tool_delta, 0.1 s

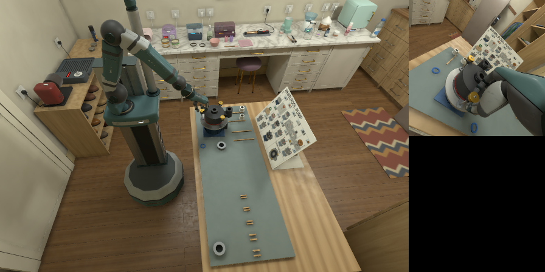R -20 849 880, 0 100 0, 100 0 -3, 16, tips 16 25 124, 16 68 126, 7 45 71. Base. Camera 1921, 0 78 63, 100 0 0

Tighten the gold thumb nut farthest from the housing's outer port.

R500500500500500500494t484505500i514495500m500500500 B500500500
